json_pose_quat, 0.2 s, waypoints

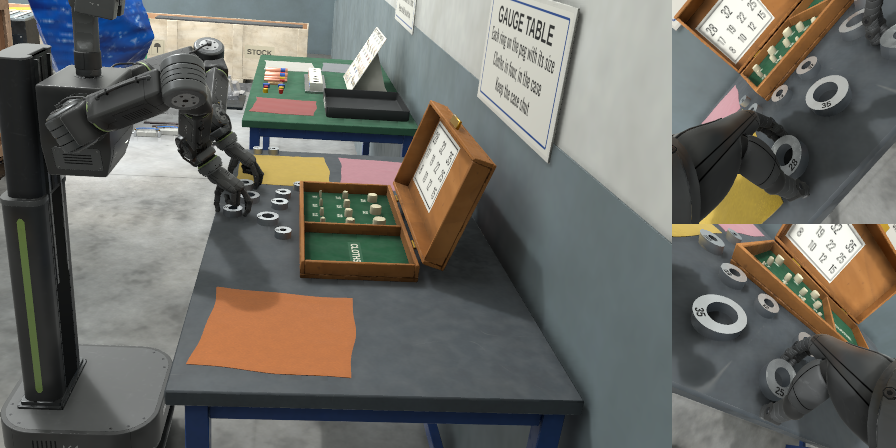R 420 -83 13, 0 0 -100, 98 -17 0, 61, tips 13 3 104, 20 77 106, 5 76 105, -8 33 55, -18 33 50. L 435 118 14, 0 0 -100, -99 17 0, 63, tips 13 -1 105, 20 -76 106, 5 -77 105, -8 -34 55, -18 -33 50. Base. Camera 571 -1786 703, 7 92 -39, 100 -4 7
{"right": {"position": [0.420, -0.083, 0.013], "rotation": [0.000, -0.766, -0.642, 0.000], "gripper": 0.061, "thumb": [0.013, 0.003, 0.104], "index": [0.020, 0.077, 0.106], "middle": [0.005, 0.076, 0.105], "ring": [-0.008, 0.033, 0.055], "little": [-0.018, 0.033, 0.050]}, "left": {"position": [0.435, 0.118, 0.014], "rotation": [0.002, -0.645, 0.764, 0.000], "gripper": 0.063, "thumb": [0.013, -0.001, 0.105], "index": [0.020, -0.076, 0.106], "middle": [0.005, -0.077, 0.105], "ring": [-0.008, -0.034, 0.055], "little": [-0.018, -0.033, 0.050]}, "base": [0.000, 0.000, 0.000]}

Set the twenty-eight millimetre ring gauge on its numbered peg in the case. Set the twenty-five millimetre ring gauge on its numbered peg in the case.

{"right": {"gripper": 0.052, "thumb": [0.013, 0.009, 0.104], "index": [0.020, 0.073, 0.106], "middle": [0.005, 0.071, 0.105], "ring": [-0.008, 0.033, 0.056], "little": [-0.017, 0.033, 0.050]}, "left": {"gripper": 0.056, "thumb": [0.013, -0.005, 0.105], "index": [0.020, -0.072, 0.106], "middle": [0.005, -0.072, 0.105], "ring": [-0.008, -0.034, 0.056], "little": [-0.018, -0.033, 0.051]}}
